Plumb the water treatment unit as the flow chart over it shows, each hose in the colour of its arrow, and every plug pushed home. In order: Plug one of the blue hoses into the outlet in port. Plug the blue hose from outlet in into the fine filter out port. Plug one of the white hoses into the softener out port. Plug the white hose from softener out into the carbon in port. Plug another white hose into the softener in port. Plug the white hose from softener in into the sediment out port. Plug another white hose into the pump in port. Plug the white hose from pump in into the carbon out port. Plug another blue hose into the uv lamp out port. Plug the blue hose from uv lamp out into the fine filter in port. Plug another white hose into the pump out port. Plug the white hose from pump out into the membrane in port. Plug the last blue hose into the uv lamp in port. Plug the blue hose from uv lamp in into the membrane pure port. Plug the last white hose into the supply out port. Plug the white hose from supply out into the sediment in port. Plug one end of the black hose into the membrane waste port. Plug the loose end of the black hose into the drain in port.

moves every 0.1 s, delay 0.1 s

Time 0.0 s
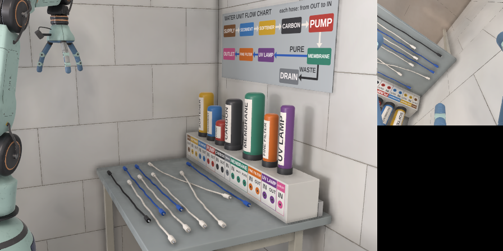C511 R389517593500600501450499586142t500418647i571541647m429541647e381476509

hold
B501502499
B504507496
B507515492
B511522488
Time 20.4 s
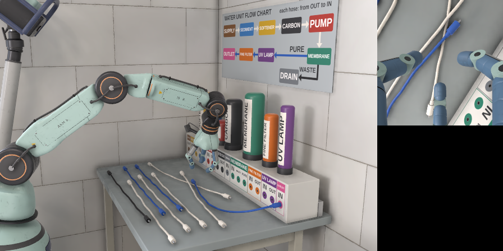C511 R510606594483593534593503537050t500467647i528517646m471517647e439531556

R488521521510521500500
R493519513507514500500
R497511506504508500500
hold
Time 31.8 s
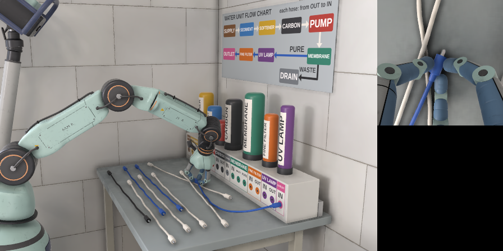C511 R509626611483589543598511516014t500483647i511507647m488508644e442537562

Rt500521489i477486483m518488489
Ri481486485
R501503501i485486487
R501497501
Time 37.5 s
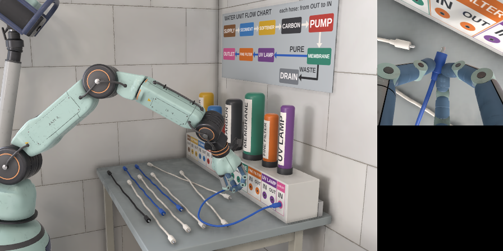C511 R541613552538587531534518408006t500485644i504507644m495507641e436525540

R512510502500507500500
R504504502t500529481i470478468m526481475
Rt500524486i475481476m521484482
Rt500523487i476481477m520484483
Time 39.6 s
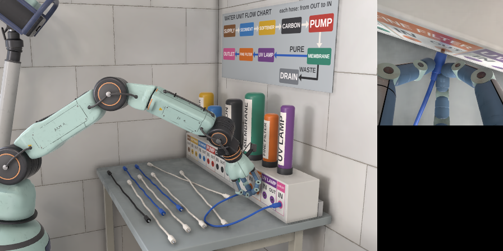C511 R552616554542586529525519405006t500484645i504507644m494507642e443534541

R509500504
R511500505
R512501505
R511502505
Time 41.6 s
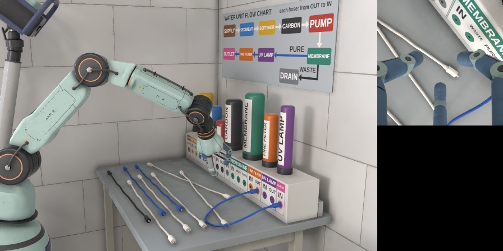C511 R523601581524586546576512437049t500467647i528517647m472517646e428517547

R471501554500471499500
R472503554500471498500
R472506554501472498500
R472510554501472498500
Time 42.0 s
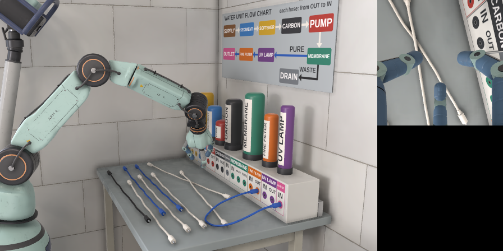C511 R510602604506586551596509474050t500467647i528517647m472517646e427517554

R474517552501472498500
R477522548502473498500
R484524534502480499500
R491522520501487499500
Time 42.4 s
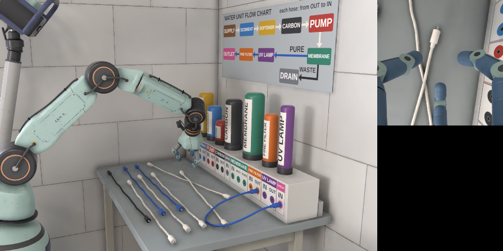C511 R498610625488585551599506514050t500466647i528517647m472517646e430523563

R496513508501493500500
hold
hold
hold
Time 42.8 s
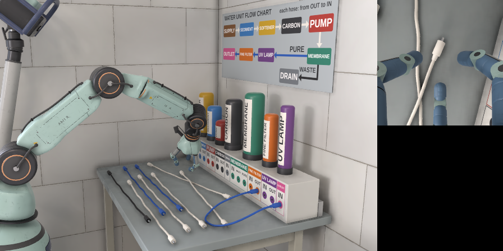C511 R496614629483585551597506523050t500466647i528517647m472517646e433527566

hold
hold
R498504510t500505500i495497500m504498500
R495509519500500499500
R495515517t500505500m504498500
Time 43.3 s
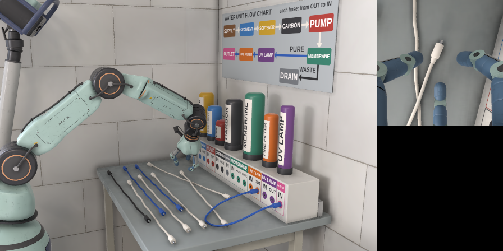C511 R496615631484584551597505522046t500469647i527516647m473516646e433528567

R497518510t500505500i495497500m504498500
R500517504t500505500i495497500m504498500
R500514501t500505500i495497500m504497500
R500511500t500505500i495497500m504497500
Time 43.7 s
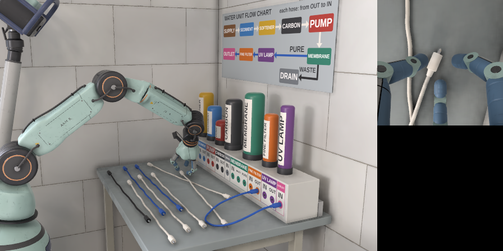C511 R495622635484585551597505523034t500475647i521512647m478513646e434531570

R500508500t500505500i495497500m504497500
R500511500t500505500i495497500m503498501
R499516500t500505500i495497500m502498501
R499514501t500503500i495497500m499499503
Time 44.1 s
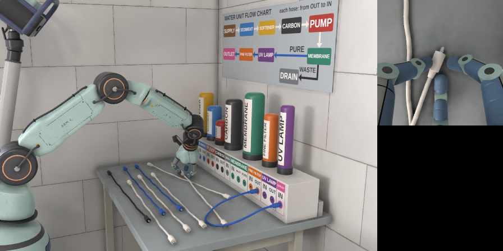C511 R495626635485585551597504522018t500481647i515509647m489508643e435532570

Rt500499500i495497500m491502505
R499510502i497498499m491502504
Rt500514493i482490488m507493495
Rt500528484i468481472m522485482
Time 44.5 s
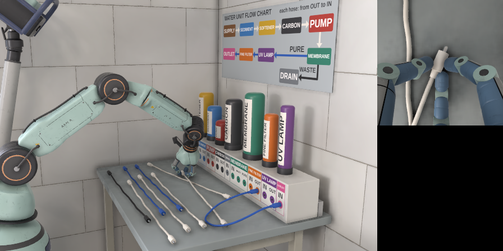C511 R495627635485585551597504522012t500482646i512507647m493507642e436533570

Rt500536475i462477458m531479468
Ri466477462
hold
hold
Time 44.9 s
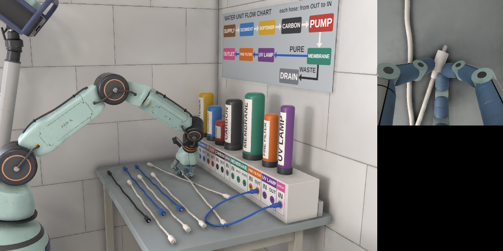C511 R495627635484585551597505522006t500484645i504507644m495506641e436533570

R500493502499501500500
R500478503499505501500
R498468505500515501500t500531479i470477466m528480472
R496467506499525501500t500527484i475480474m523483479
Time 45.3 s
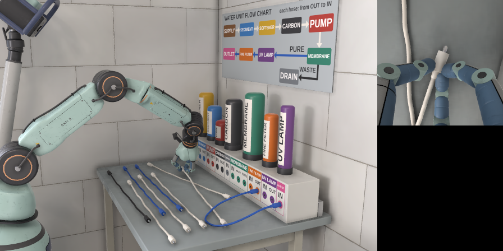C511 R495621636487585551599506516006t500485644i504508644m494507642e434531570

R495470510499529502500t500526484i475481475m523484480
R495474515499529503500t500529482i472479471m526482476
R493480520499529503500t500532478i469477465m529480471
R492486523499527502500t500533477i468476463m530479469
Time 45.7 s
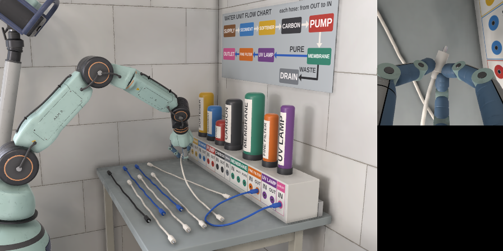C511 R493609641506586552596509474006t500485645i504508644m494507642e423519568

R492492524500525502500t500530480i471478468m527481473
R493497523500524502500i471478469m527481474
R495501522500522502500t500525485i476481477m522484481
R496503521500520502500t500524486i477481478m521485482
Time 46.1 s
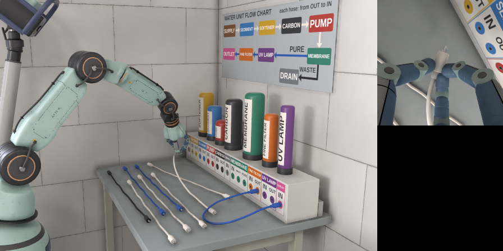C511 R490606651521586546580512441006t500485645i504508644m494507642e416515572

R498505519501520502500
R500506519501520501500
R503507518501519501500
R505509517501520502500
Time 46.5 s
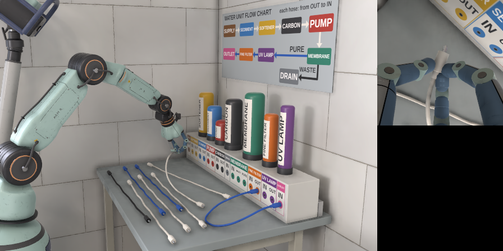C511 R490608659531586539559515421006t500485645i504508644m494507642e415517577

R508511516501521502500
R510513515501521501500
R511513511501518500500
R510511508501513500500
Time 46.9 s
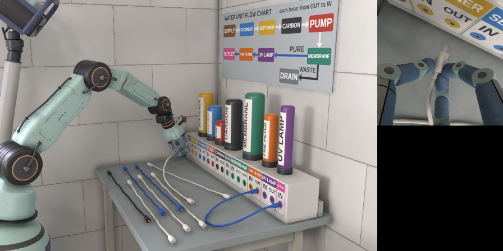C511 R493613666539587530533517407006t500485645i504508644m494507642e417523585

R506507504501507500500
hold
R500500500
hold
hold
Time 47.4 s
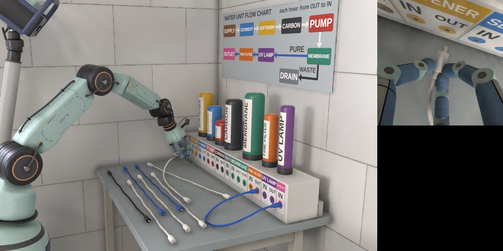C511 R496616667542587528525518405006t500485645i504508644m494507642e418527588

R503501502499498501500
R506501504498496501500
R507501505498496501500
R507501504
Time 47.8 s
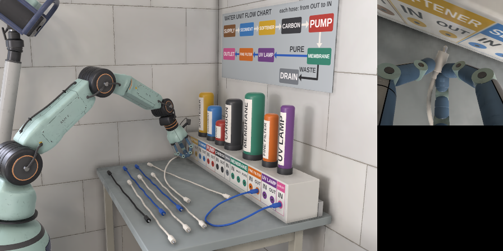C511 R497616668540587527528517406006t500485645i504508644m494507642e420529589

R507501503500499500500
R506500503
R506500503
R506500502
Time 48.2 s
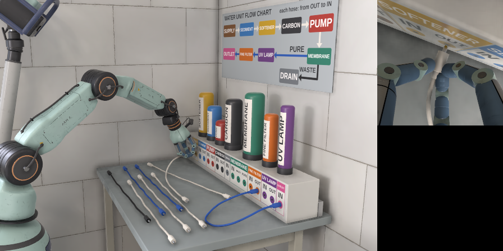C511 R500616670539588528530516406006t500485645i504508644m494507642e421532591

R505500502
R506500502t500528483i474480473m525483478
R507500503t500531479i471478468m528481473
R508500503t500533476i468476463m531479468
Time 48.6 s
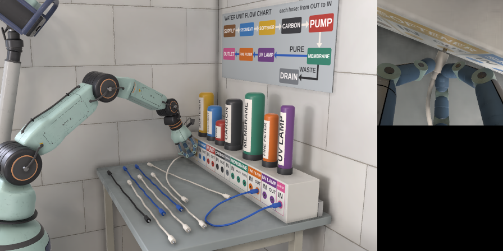C511 R501616670539588528530516406006t500485645i504508644m494507642e422534591

R509500503
R510500503i469476463
R512500504500500499500
R511501504
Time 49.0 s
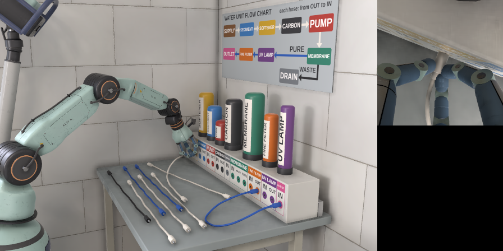C511 R502616671539588527530516406006t500486644i503508643m493507642e423535592

Rt500532477
hold
hold
R505501501t500528481i473479469m529481473
R501501499t500511493i490490489m512491491
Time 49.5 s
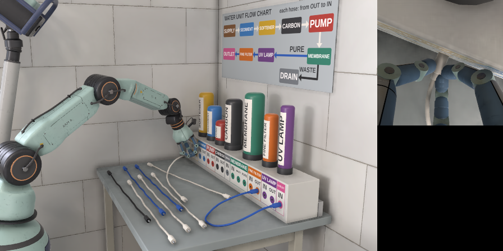C511 R502616671538588527531515406006t500486644i502508643m492507642e424536593

R500501499t500490501i515505501m488504502
R500499498t500482502i524510503m478510504
R495492495t500481502i523510504m477511505
R489484489500498501500t500487502i521508504
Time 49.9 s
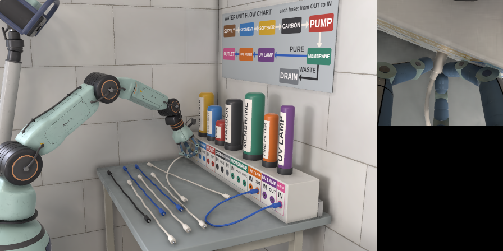C511 R502616671539588527530516406020t500478645i510510643m486509643e423534592

R486479480498492504500t500496501i517505503m494503502
R484479473496485508500i508501501m499500500
R486481469495480510500t500502500i501500500
R489484465494478511500t500501500i498499500
